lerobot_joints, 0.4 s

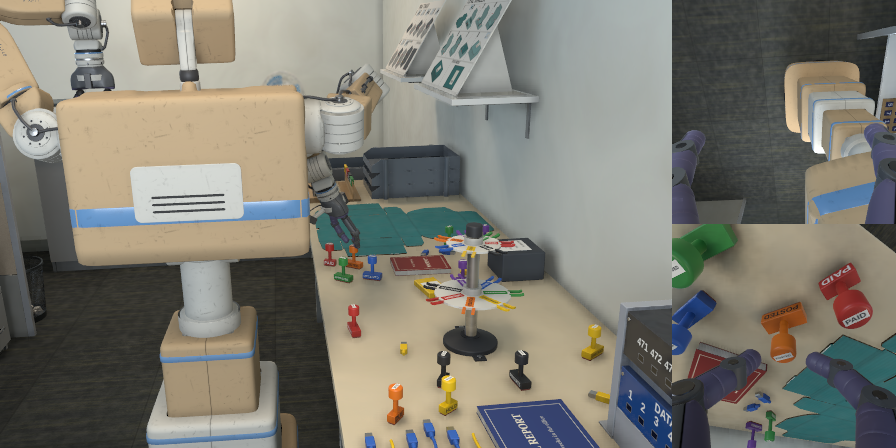R joints 104 20 -133 105 -70 -13 146, 406 -328 78, 19 -37 -91, 89 46 0, 36, tips 0 -27 146, 0 26 147. L joints 164 33 -118 121 -76 59 -100, 266 250 412, 0 0 -100, 0 -100 0, 126, tips 0 75 146, 0 -74 147. Torso joints 491. Base. Camera -1238 -189 635, 95 -6 -29, -7 -100 -3
{"right_j1.pos": 104.1, "right_j2.pos": 20.2, "right_j3.pos": -133.5, "right_j4.pos": 105.4, "right_j5.pos": -69.6, "right_j6.pos": -12.5, "right_j7.pos": 146.0, "right_grip.pos": 29, "right_thumb_x.pos": 0.0, "right_thumb_y.pos": -26.9, "right_thumb_z.pos": 146.2, "right_index_x.pos": 0.0, "right_index_y.pos": 25.8, "right_index_z.pos": 146.7, "left_j1.pos": 164.2, "left_j2.pos": 33.1, "left_j3.pos": -117.5, "left_j4.pos": 120.8, "left_j5.pos": -75.5, "left_j6.pos": 58.7, "left_j7.pos": -99.8, "left_grip.pos": 100, "left_thumb_x.pos": 0.0, "left_thumb_y.pos": 74.6, "left_thumb_z.pos": 146.0, "left_index_x.pos": 0.0, "left_index_y.pos": -74.0, "left_index_z.pos": 146.6, "t1.pos": 491.4, "forward.pos": 0.0, "left.pos": 0.0, "turn_left.pos": 0.0}

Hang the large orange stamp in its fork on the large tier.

{"right_j1.pos": 99.9, "right_j2.pos": 22.4, "right_j3.pos": -130.8, "right_j4.pos": 102.7, "right_j5.pos": -70.9, "right_j6.pos": -15.9, "right_j7.pos": 142.8, "right_grip.pos": 16, "right_thumb_x.pos": 0.0, "right_thumb_y.pos": -17.8, "right_thumb_z.pos": 146.1, "right_index_x.pos": 0.0, "right_index_y.pos": 17.2, "right_index_z.pos": 146.7, "left_j1.pos": 164.3, "left_j2.pos": 33.1, "left_j3.pos": -117.5, "left_j4.pos": 120.8, "left_j5.pos": -75.6, "left_j6.pos": 58.8, "left_j7.pos": -99.8, "left_grip.pos": 100, "left_thumb_x.pos": 0.0, "left_thumb_y.pos": 74.6, "left_thumb_z.pos": 146.0, "left_index_x.pos": 0.0, "left_index_y.pos": -74.0, "left_index_z.pos": 146.6, "t1.pos": 491.1, "forward.pos": 0.0, "left.pos": 0.0, "turn_left.pos": 0.0}
